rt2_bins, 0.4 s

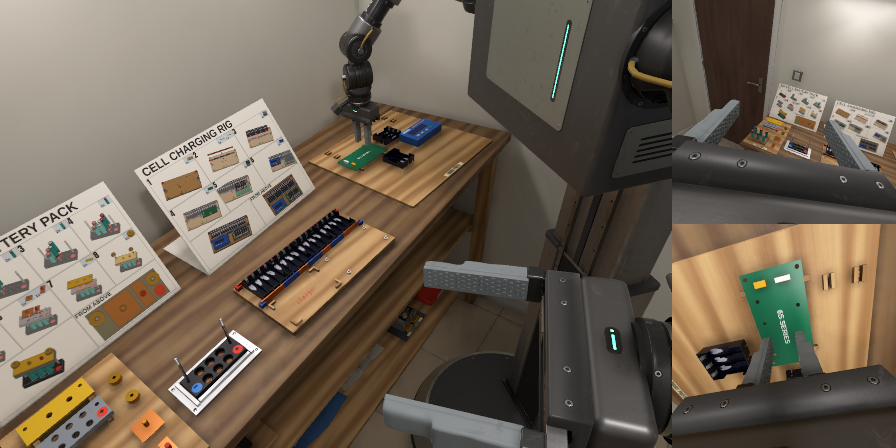R 236 -646 73, -1 1 -100, 57 -82 -1, 30. L 433 399 505, 85 -52 -7, -52 -85 -5, 110. Base. Camera 504 573 759, -9 -77 -63, -97 20 -10

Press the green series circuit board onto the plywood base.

0 130 131 117 125 126 128 44 128 128 128 128 128 128 0 128 128 128
